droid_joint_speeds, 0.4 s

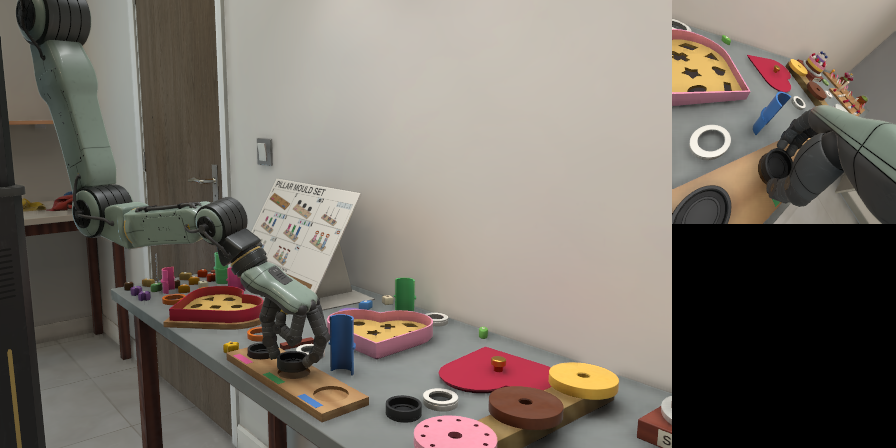R joints 85 12 87 10 -63 -17, 179 -571 851, -1 0 -100, 34 -94 0, 49, tips 19 21 148, 31 89 150, 8 89 150, -13 51 67. Torso joints 745. Base. Camera -554 -1303 1262, 75 64 -17, 65 -76 -1

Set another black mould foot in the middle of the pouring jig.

[0.02, 0.00, -0.06, 0.05, 0.07, -0.03, 0.71, 0.000, 0.000, 0.000, 0.000, 0.000, 0.000, 0.000, 0.000, 0.000, 0.000, 0.000, 0.000, 0.000, 0.000, 0.000, 0.000]
